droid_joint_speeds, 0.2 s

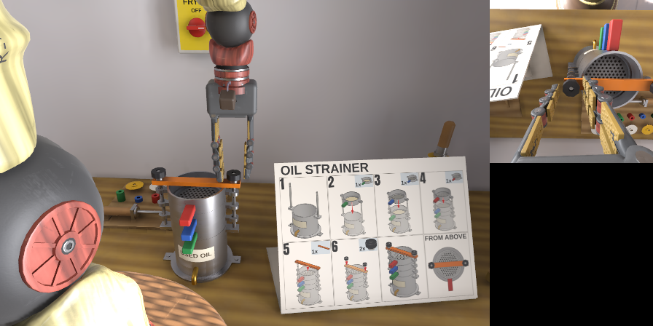R joints 5 -5 33 111 0 41 -18, 458 -41 1011, 0 -1 -100, -23 97 0, 42. Torso joints 246. Camera -84 -196 1301, 87 21 -44, 24 -97 0

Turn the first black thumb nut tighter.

[0.00, 0.02, 0.00, -0.02, -0.01, 0.00, 0.01, 0.99, 0.000]
